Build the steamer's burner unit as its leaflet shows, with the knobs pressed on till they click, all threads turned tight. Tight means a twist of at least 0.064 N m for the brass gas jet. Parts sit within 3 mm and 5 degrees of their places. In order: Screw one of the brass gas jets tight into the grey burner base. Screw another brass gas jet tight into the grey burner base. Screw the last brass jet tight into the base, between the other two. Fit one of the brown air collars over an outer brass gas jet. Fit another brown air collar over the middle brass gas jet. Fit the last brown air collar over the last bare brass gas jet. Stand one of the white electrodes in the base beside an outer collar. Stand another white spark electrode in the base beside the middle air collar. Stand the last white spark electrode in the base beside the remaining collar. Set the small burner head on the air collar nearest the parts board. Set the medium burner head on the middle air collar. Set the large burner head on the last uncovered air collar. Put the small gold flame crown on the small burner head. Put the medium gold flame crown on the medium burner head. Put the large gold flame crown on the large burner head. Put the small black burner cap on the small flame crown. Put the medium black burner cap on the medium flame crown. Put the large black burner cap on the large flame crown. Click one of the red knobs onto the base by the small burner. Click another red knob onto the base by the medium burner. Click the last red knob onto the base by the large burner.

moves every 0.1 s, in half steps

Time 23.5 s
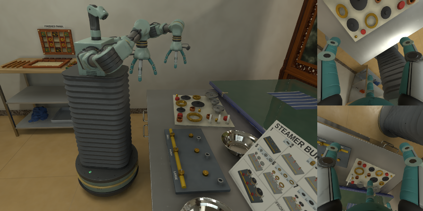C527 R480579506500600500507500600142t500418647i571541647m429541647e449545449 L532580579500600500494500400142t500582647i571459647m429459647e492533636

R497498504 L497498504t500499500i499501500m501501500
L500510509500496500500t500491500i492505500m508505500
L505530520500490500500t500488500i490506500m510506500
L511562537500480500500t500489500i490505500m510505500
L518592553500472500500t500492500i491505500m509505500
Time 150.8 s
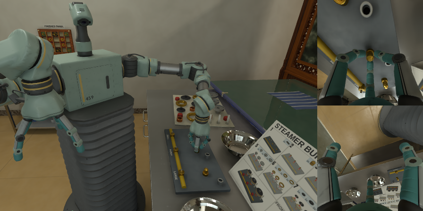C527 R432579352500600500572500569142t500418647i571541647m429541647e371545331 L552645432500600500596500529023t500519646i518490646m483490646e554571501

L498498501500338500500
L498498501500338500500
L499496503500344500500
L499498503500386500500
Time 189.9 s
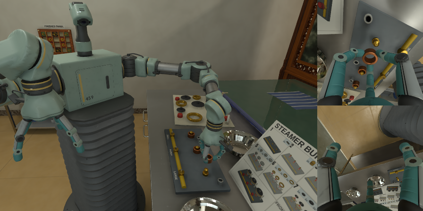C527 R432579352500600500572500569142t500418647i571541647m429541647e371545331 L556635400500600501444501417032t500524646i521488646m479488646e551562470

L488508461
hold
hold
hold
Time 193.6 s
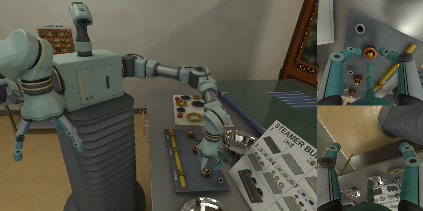C527 R432579352500600500572500569142t500418647i571541647m429541647e370545331 L555641396500600500444500417047t500532647i527484646m473484646e550567465

hold
hold
hold
hold
L501476513t500491500i494504501m507504501
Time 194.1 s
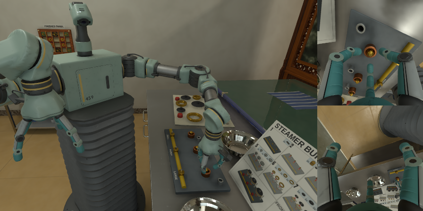C527 R432579352500600501572500569142t500418647i571541647m429541647e370545331 L554640396500600500444500417047t500532647i527484646m473484646e550566465

L506458531500496500500t500488500i491506501m510505501
L518452571500492500500t500492500i491506500m509505500
L529462614500486500500t500495499i494503498m506503498
L541476649500482500500t500498500i497501500m502501500
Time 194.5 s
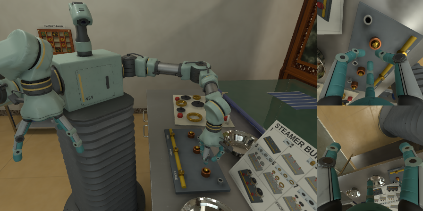C527 R432579352500600501572500569142t500418647i571541647m429541647e370545331 L557634404501600500447500415027t500522647i519490646m482489647e552562474

L545484667498480501500t500495498i495503498m506503498
L547490675501478502500t500491496i489506495m511506495
L547490675501478502500t500501500i500500501m499500500
L547492675501480502500t500503502i503498502m496498502
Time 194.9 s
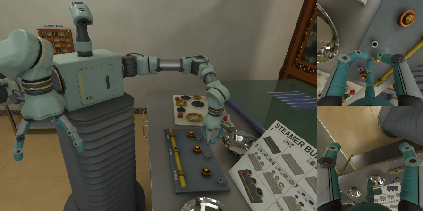C527 R433579353500600500572500569142t500418647i571541647m429541647e370545331 L564633430500600500456500410011t500515644i512493644m489493644e555561499

L547492675500480500500
L545492676500480500500
L546492677500478500500
L545492676503478501500
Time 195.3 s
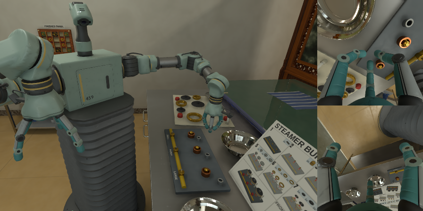C527 R433579352500600500572500569142t500418647i571541647m429541647e371545331 L572632457500600499467499406023t500520647i517490647m483490647e550561524

L547492675503478501500
L544490669502480499500
L543490661500480500500
L537492644500482500500
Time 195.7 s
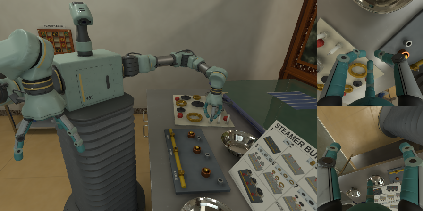C527 R433579353500600500572500569142t500418647i571541647m429541647e371545331 L580631483500600500478500403023t500520647i517490647m483490647e541563542

L531492622500486500500
L523494595502488499500
L516494572502492499500
L510496544
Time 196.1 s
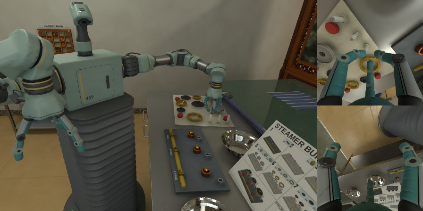C527 R433579353500600500572500569142t500418647i571541647m429541647e371545331 L584630500500600500485499401023t500520647i517490647m483490647e535564551

L504496522
hold
hold
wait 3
L496496497
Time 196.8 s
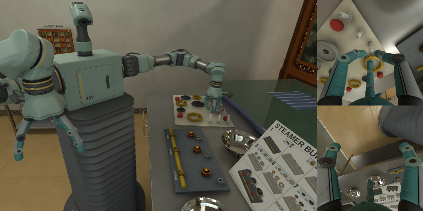C527 R433579353500600500572500569142t500418647i571541647m429541647e371545331 L585630503500600500485500401023t500520647i517490647m483490647e534564552

hold
hold
hold
L496496500
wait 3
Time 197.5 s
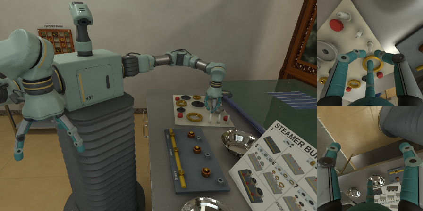C527 R433579353500600500572500569142t500418647i571541647m429541647e371545331 L585630503500600500485500401023t500520647i517490647m483490647e534564552

L497518499
L497540499
L497562499
L498570501
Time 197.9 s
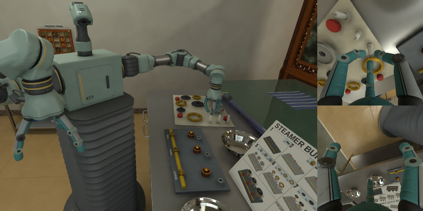C527 R433579353500600500572500569142t500418647i571541647m429541647e371545331 L585635503500600500485500401023t500520647i517490647m483490647e535565551

L498564501
L498550501
L496532502
hold
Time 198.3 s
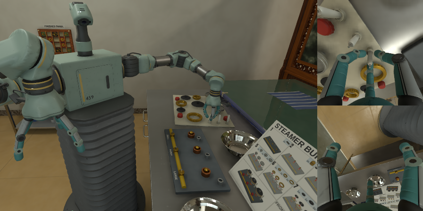C527 R433579353500600500572500569142t500418647i571541647m429541647e371545331 L585644503500600500485500401023t500520647i517490647m483490647e536566550

hold
hold
hold
Lt500495500i496502500m504502500
Lt500494500m505503500
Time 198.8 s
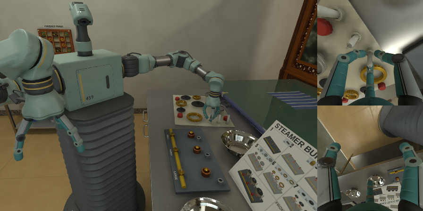C527 R433579353500600500572500569142t500418647i571541647m429541647e371545331 L585645503500600500485500401022t500519647i517490647m483490647e536566550

Lt500494500i496503500
Lt500494500i496503500m505503500
Li496503500m505503500
Lt500498499i497501499m503502499
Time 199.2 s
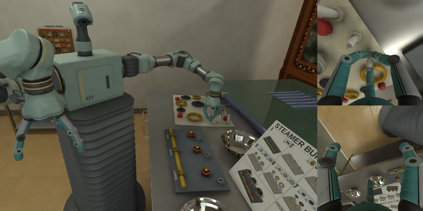C527 R433579353500600500572500569142t500418647i571541647m429541647e371545331 L585645503500600500485500401010t500512647i512493647m488493647e536566550

Lt500495497i493503496m506504496
Lt500492495i490506493m510506493
L497492499t500491495i489506493m511506493
L497474499t500492496i490506495
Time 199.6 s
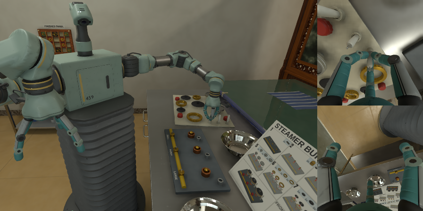C527 R433579353500600500572500569142t500418647i571541647m429541647e371545331 L585645503500600500485500401007t500511646i511494646m490495646e536566550

L496448497
L493420490500498500500
L484402476500494500500
L462416438500486500500
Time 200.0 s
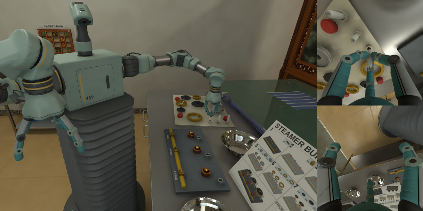C527 R433579353500600500572500569142t500418647i571541647m429541647e371545331 L584636501500600500486500401007t500511646i511494646m490495646e535565551

L440442396500478500500
Re500500500 L422476362500472500500e541486441
L413498348500470500500e552484423
L413510348500468500500
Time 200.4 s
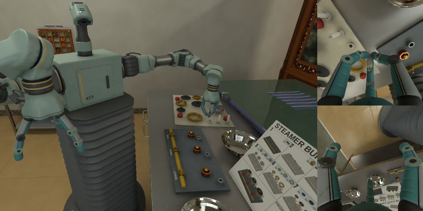C527 R433579353500600500572500569142t500418647i571541647m429541647e371545331 L575630483500600500499500400007t500511646i511494646m490495646e540563545

L414514355500470500500
L422516371498472501500
L433512390498476501500
L449508416498482501500
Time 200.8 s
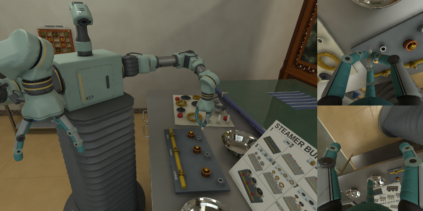C527 R433579352500600500572500569142t500418647i571541647m429541647e371545331 L563632462501600500514500401007t500511646i511494646m490495646e547562531

L462506438498486501500
L476504463
hold
hold
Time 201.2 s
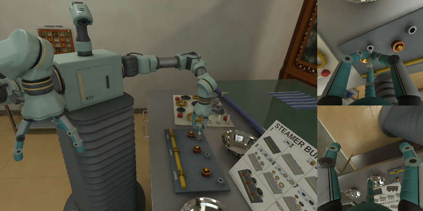C527 R433579352500600500572500569142t500418647i571541647m429541647e370545331 L558633454500600500520500402007t500511646i511494646m490495646e550562524

hold
Li490507494m511504495
hold
L498496501
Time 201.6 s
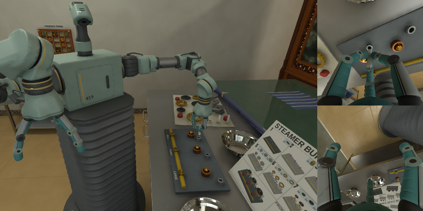C527 R433579352500600500572500569142t500418647i571541647m429541647e370545331 L558633454500600500520500402007t500511646i511494646m490494646e550562524

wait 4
L499498503
hold
hold
L499514503
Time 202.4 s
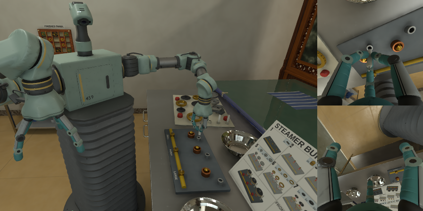C527 R433579352500600500572500569142t500418647i571541647m429541647e370545331 L558633454500600500520500402007t500511646i511494646m490494646e550562524

L497530504t500493497i490506494m510505494
L497538504
L496538502
L498534501
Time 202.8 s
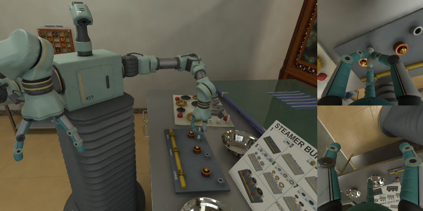C527 R433579352500600500572500569142t500418647i571541647m429541647e370545331 L558639455500600500520500402007t500511646i511495646m490494646e550565523

L498532501
L498522501
hold
hold
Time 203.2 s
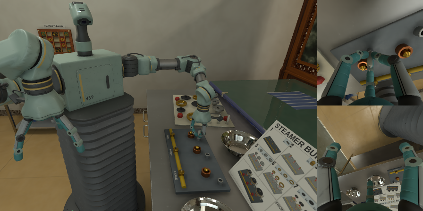C527 R433579352500600500572500569142t500418647i571541647m429541647e370545331 L558643455500600500520500402007t500511646i511495646m490494646e550566523

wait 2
Lt500496498i495503497m505503497
Lt500501500i499500500m501500500
L498498501t500502500i501499500m499499500
Lt500503500i502499500m498499500
Lt500503500i503498500m497498500
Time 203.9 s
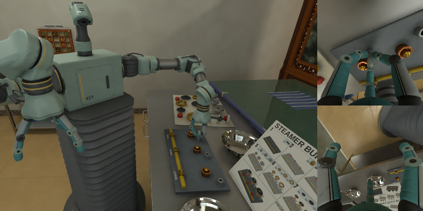C527 R433579352500600500572500569142t500418647i571541647m429541647e370545331 L558643454500600500520500402011t500513646i512494646m488494646e550566523

Lt500506500i506497500m494496500
Li504497500m495497500
Lt500504500
hold
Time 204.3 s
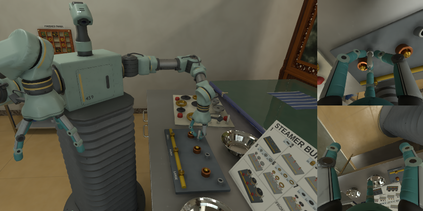C527 R433579352500600500572500569142t500418647i571541647m429541647e370545331 L558643454500600500520500402022t500519646i517491646m483490646e550566523

Lt500501500
L498482501
L498456501
L498424501
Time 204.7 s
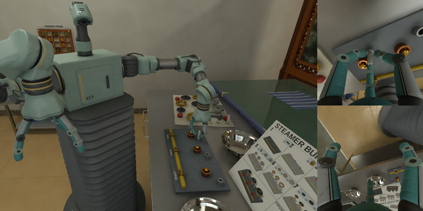C527 R433579352500600500572500569142t500418647i571541647m429541647e370545331 L558640454500600500520500402023t500520646i517490646m483490646e550566523

L498396501e497456504
L510382517
L533382542
L560410576
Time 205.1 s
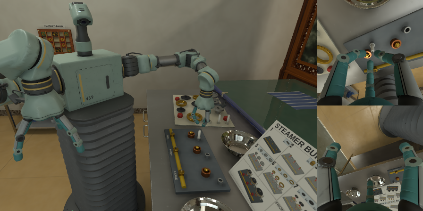C527 R432579352500600500572500569142t500418647i571541647m429541647e370545331 L561623458501600499520499402023t500520646i517490646m483490646e549559526

L585454606
L601494625
L610520636
L613530637
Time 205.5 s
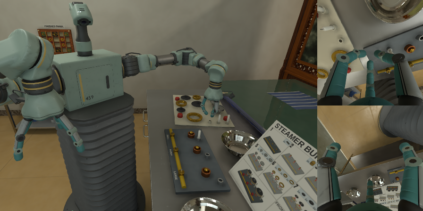C527 R433579353500600500572500569142t500418647i571541647m429541647e370545331 L574621473500600499520499402023t500520646i517490646m483490646e544559538

L609534634502500499500
L601532625
L589530610
L572526592
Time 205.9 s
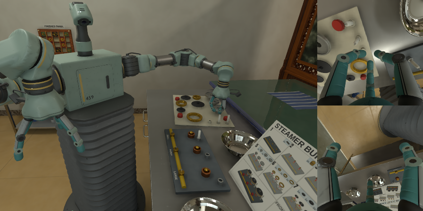C527 R433579353500600500572500569142t500418647i571541647m429541647e370545331 L591626493499600499520500402023t500520646i517490646m483490646e541562543

L555522569
L536516547
L518508525
hold
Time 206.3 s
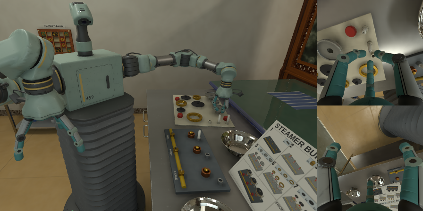C527 R433579353500600500572500569142t500418647i571541647m429541647e371545331 L599630502499600500520500402023t500520646i517490646m483490646e541563543

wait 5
L497496499
hold
hold
L497518499
L497540499
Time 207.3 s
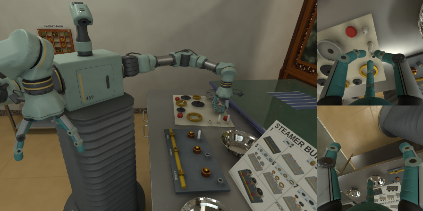C527 R433579353500600500572500569142t500418647i571541647m429541647e371545331 L599630502500600500520500402023t500520646i517490646m483490646e541563543

L496562500
L496570500
L496564502
L496552502
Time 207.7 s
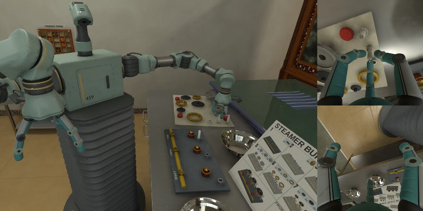C527 R433579353500600500572500569142t500418647i571541647m429541647e371545331 L599641502500600500520500402023t500520646i517490646m483490646e542565541

L497532499
L497514499
hold
hold
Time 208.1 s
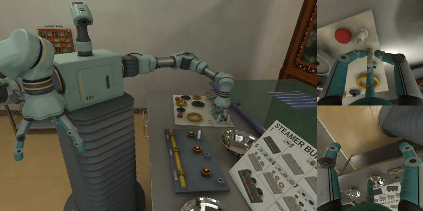C527 R433579353500600500572500569142t500418647i571541647m429541647e371545331 L599645502500600500520500402023t500520646i517490646m483490646e542566540

hold
Lt500495500i493504500m507504500
Li492505500m508505500
Lt500495500i496502500m504502500
Lt500495500i496502500m504502500
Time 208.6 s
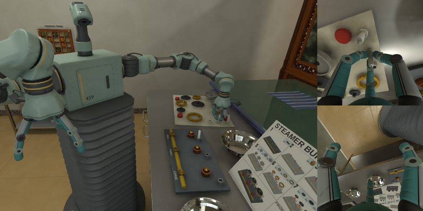C527 R433579353500600500572500569142t500418647i571541647m429541647e371545331 L599645502500600500520500402011t500515647i511494647m489494647e542566540

Lt500495500
Lt500498499i496502498m504502498
Lt500496497i492505495m508505495
Lt500493495i488507492m512507492
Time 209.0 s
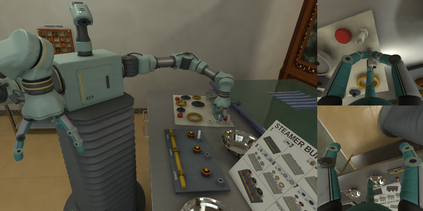C527 R433579353500600500572500569142t500418647i571541647m429541647e371545331 L599645502500600500520500402008t500513646i510494646m490495646e542566540

L497486499i489506494m510506494
L497466499i490505494
L496438497
L493414494
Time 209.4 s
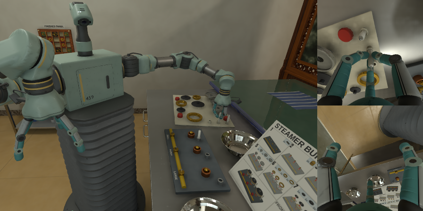C527 R433579353500600500572500569142t500418647i571541647m429541647e371545331 L599640502500600500520500402007t500513646i510495646m490495646e542565541

Re500500500 L484408470e500474500
L465420430
L448446390
L435472362
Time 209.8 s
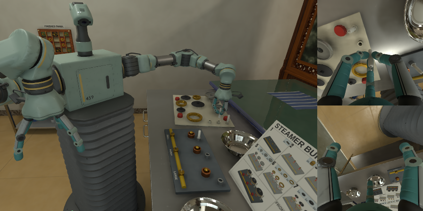C527 R433579353500600500572500569142t500418647i571541647m429541647e370545331 L594629491500600500520500402007t500513646i510495646m490495646e542562541

L430492352
L429502348
L426508347
L426510347
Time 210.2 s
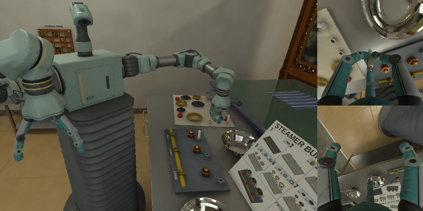C527 R433579352500600500572500569142t500418647i571541647m429541647e370545331 L583629467500600500520500402007t500513646i510495646m490495646e547561530

L425510345
L426510347e533496383
L427508349
L430508356
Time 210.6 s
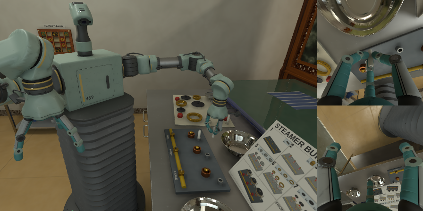C527 R433579352500600500572500569142t500418647i571541647m429541647e370545331 L572631444500600500520500402007t500513646i510495646m490495646e553560513

L436508369
L445508387i491506495
L455506409
L465502430
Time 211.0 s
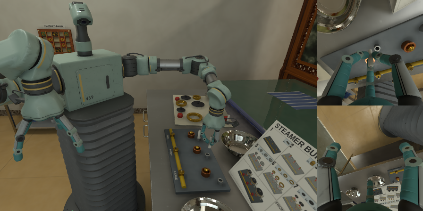C527 R433579352500600500572500569142t500418647i571541647m429541647e370545331 L564633426500600500520500402007t500513646i510495646m490495646e555561496

L476500454
hold
L493498490
hold
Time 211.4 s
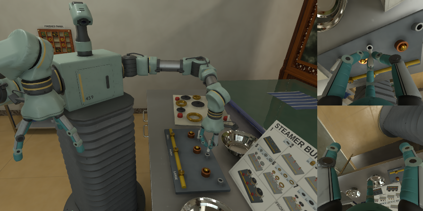C527 R432579352500600500572500569142t500418647i571541647m429541647e370545331 L562633421500600500520500402007t500513646i510495646m490495646e555561491

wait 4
L499498503
hold
hold
L500514504
L500530504
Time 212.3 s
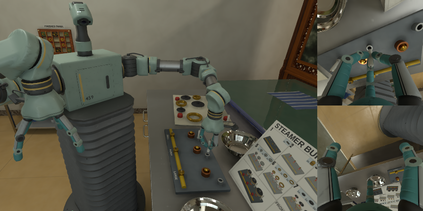C527 R432579352500600500572500569142t500418647i571541647m429541647e370545331 L562634421500600500520500402007t500513646i510495646m490495646e555562491

L500540504
L499538503
L497534504
L497530504
